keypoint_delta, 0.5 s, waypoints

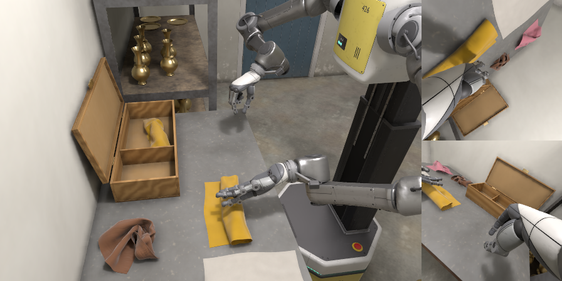R 109 611 974, -6 98 -20, -93 -13 -33, 8, tips 16 33 134, 16 68 136, 7 47 80, -11 43 71. L 68 573 591, -84 -53 -7, 53 -84 10, 32, tips 30 -105 101, 29 -155 104, 6 -150 123, -19 -156 105. Base. Camera 742, 0 61 79, 100 0 0

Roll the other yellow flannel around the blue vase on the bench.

R500500500496499499504500502t500500500i500500500m500500500r500500500 L511499502500497501496505499t500500500i500500500m499500500r500500500 B500500500
